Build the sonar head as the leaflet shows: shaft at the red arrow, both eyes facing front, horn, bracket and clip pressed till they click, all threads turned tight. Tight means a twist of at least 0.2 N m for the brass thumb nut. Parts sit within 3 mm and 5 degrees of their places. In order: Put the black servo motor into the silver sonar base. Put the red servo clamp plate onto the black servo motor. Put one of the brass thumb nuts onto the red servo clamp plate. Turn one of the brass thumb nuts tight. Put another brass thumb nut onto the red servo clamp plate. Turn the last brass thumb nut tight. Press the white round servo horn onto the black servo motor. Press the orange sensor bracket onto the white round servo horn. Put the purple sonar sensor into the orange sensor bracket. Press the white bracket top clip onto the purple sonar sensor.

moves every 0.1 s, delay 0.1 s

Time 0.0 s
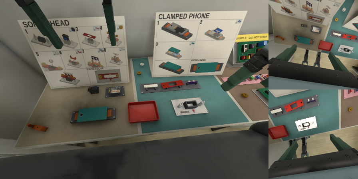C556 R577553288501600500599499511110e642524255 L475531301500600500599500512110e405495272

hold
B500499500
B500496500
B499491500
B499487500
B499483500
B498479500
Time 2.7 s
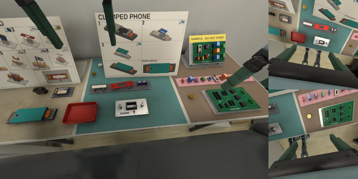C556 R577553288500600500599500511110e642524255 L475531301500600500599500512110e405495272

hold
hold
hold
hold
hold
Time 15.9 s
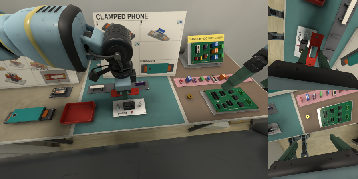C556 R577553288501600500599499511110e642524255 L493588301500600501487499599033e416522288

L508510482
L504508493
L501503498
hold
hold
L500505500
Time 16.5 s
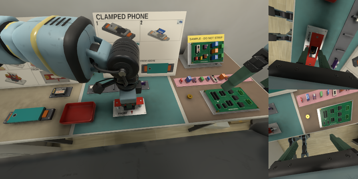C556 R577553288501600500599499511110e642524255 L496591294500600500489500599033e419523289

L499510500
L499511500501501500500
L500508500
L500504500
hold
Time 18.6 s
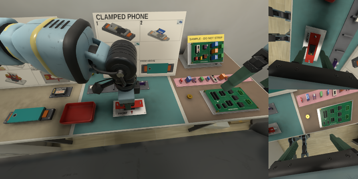C556 R577553288501600500599499511110e642524255 L494590295501600501491500600048e418523289

L459489537499505500500
L455498542499506500500e469504488
L454502543500506500500
L453502543500506501500
L453502542500506501500
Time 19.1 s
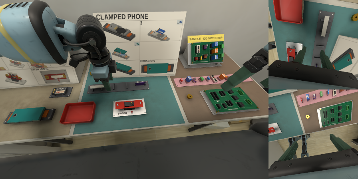C556 R577553288501600500599499511110e642524255 L471587317501600500501500600048e403523283

L454502543501506500500
L454502543501506500500
L455503542500506500497
L459509539500506500497e501505501
L465518533500505500500e504508503
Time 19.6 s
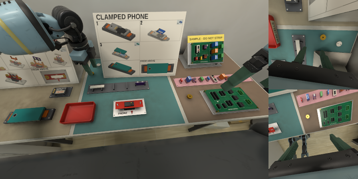C556 R577553288501600500599499511110e642524255 L446588340501600499512501599045e396528280

L479525521501503501500e504514504
L492528508e502515503
L499517502
hold
hold
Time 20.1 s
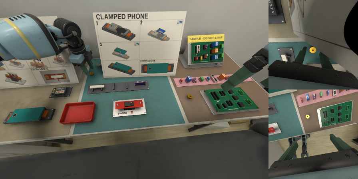C556 R577553288501600500599499511110e642524255 L438598347500600500516500599045e398534281

hold
L502508499
L502516499
L502517499
L501512500
L500507500
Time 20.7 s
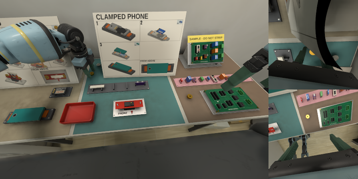C556 R577553288501600500599499511110e642524255 L439603347500600500516500599045e398536282

hold
hold
L500503500499500500460
L500503500499500500460
L500503499499500500462
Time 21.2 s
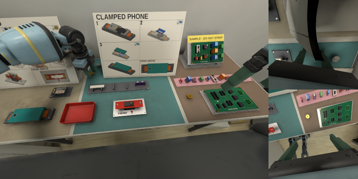C556 R577553288501600500599499511110e642524255 L439605347500600501516500599038e398537282

L499503498
hold
hold
L499490499
L500476498500499500500
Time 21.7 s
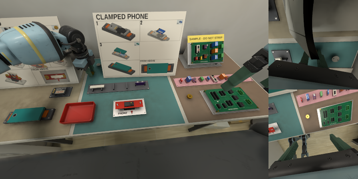C556 R577553288501600500599499511110e642524255 L438604347500600500516500599024e398537282

L504460496500494500500
L508456491500487500500
L514468483500474500500
L520485475499462500500e495485494
L523495472499457500500e496488495
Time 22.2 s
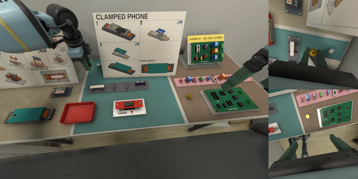C556 R577553288501600500599499511110e642524255 L443587342500600500486500599024e396528280

L523498472500456500500e498490497
L523500471500455500500
L523498472500455500500
L524500472499455500500e504486499
L524500472499455500500e506485500
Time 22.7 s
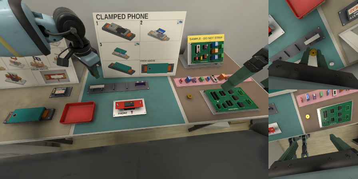C556 R577553288501600500599499511110e642524255 L456586326500600501417500556024e395523278

L524500471500455500500e506487500
L523500471500455500500e508487501
L523500472499455500500
L523499472500455500500
L523500472500455500500
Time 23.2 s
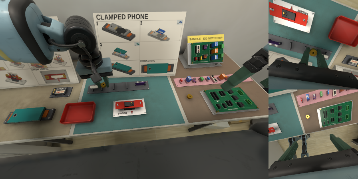C556 R577553288501600500599499511110e642524255 L469586310500600500403500475024e399515278

L524500472500455500500
L524500472499454500500e519483503
L523501472499456500500e520484503
L518505478500465500500e517489503
L512509485500476500500e512496504
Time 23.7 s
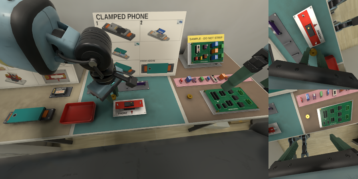C556 R577553288501600500599499511110e642524255 L481586295500600500453500412024e408508280

L505508493500488500500
L502503498500496500500
hold
hold
hold
hold
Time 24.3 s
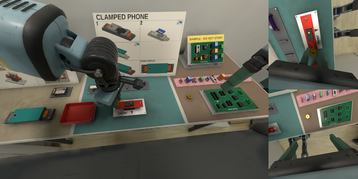C556 R577553288501600500599499511110e642524255 L484589292499600501467500406024e412507282

hold
L499500501
hold
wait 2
L501505500
L502511499501500499500
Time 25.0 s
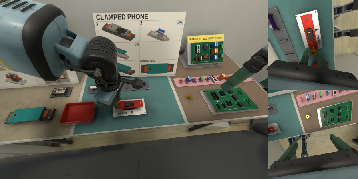C556 R577553288501600500599499511110e642524255 L483589293500600501467500406024e411507281

L502511500
L501508500
L500506500
L500506500
hold
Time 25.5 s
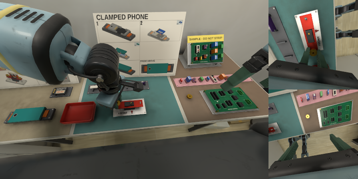C556 R577553288501600500599499511110e642524255 L484593293500600502467502406024e412509283

hold
L501503500
L501502501
L501501501
L500501502
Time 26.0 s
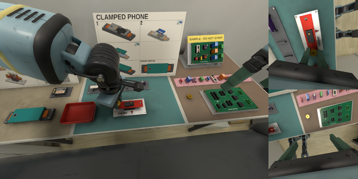C556 R577553288501600500599499511110e642524255 L484592293500600501467501406024e412509283

L499501502
L498501501
hold
L498502498
hold
